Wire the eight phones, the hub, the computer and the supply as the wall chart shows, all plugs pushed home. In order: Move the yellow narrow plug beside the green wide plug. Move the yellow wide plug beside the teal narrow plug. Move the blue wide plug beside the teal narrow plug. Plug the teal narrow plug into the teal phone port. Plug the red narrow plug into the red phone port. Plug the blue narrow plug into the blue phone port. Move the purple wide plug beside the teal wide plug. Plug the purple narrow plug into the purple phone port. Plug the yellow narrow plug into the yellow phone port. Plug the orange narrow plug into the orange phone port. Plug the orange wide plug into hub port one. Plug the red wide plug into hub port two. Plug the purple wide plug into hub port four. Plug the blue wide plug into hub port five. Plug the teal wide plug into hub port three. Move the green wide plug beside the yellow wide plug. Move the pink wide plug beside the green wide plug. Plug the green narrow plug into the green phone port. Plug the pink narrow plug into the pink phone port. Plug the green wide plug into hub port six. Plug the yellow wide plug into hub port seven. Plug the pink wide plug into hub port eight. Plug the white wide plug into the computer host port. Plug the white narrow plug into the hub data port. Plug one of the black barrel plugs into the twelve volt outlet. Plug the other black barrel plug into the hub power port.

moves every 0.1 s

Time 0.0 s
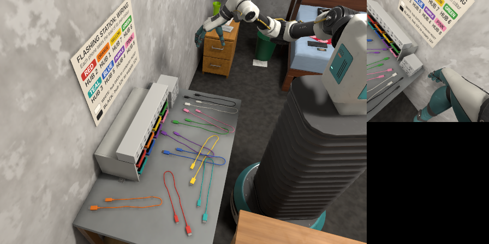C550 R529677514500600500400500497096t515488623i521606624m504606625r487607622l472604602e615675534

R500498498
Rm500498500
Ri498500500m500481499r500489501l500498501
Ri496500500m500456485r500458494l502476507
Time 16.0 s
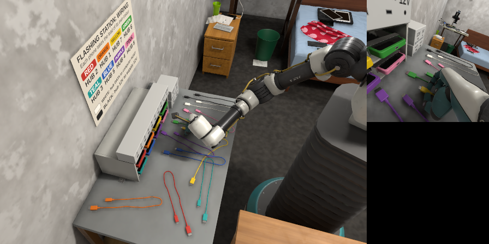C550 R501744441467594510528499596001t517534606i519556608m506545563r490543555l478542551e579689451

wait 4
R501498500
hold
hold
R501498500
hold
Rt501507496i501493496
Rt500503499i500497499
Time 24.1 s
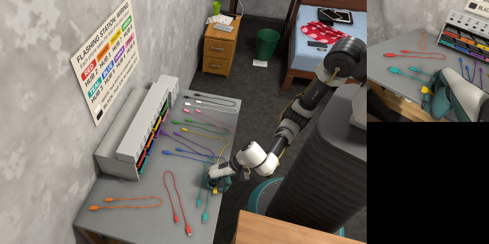C550 R529744365492594466403500524005t518533606i518559608m507546563r490543555l478542550e616709430

Rt500508496i501491495m500499501r500500501l500499501
R501497500t500503498i501497497m500499505r500499502l501498503
Rt500498500i500503499m500498508r500498506l501497508
R501496500t499495502i499505500m500500506r500498509l500499505
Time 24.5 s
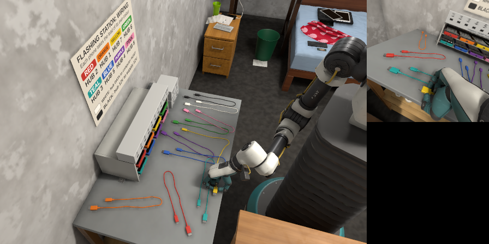C550 R529744365492594466403500524006t518532606i518562607m507544569r490541560l478539556e616709430

R501491499i499505500m500500506l500499503
R499485500500501501500t499497500m500500504r500499504l501500502
R494482506500507501500t500500499i500501500r500500502l501500502
R488483512500515500500
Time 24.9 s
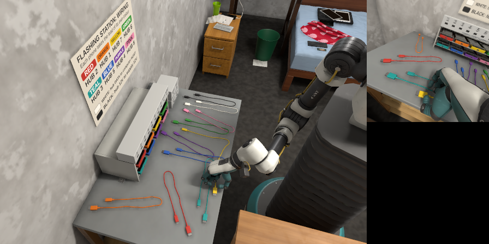C550 R528738367489594467405500531011t517528607i518565608m507544574r490540566l479539558e614709430

R482489518500523500500l500500501
R479495521501527500500
R478498522501529500500
R477498522500529500500
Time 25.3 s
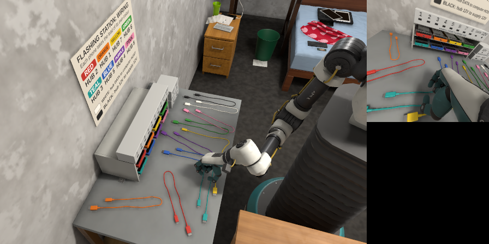C550 R518736376478594473424500565011t517529607i518565608m507544574r490540566l478539559e607708427

R477498522500529500500
R478497522501528500500
R478497522501529500500
R478498522501529500500
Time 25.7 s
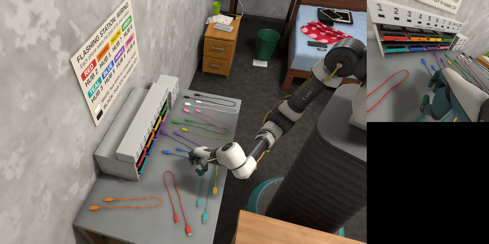C550 R508736386469594485457500590011t517529607i518565608m507544574r490540566l478539559e596705422

R478498522500529499500
R478497522500528500500
R477497522500528500500
R478498522500528500500
